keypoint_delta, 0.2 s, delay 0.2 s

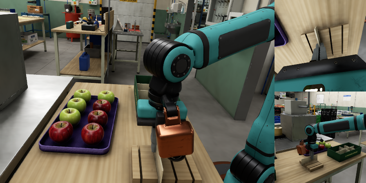R 74 324 423, 0 100 0, 100 0 5, 2. Camera 1238, 3 39 92, 100 -8 0

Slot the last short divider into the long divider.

R501443501502499500494500499
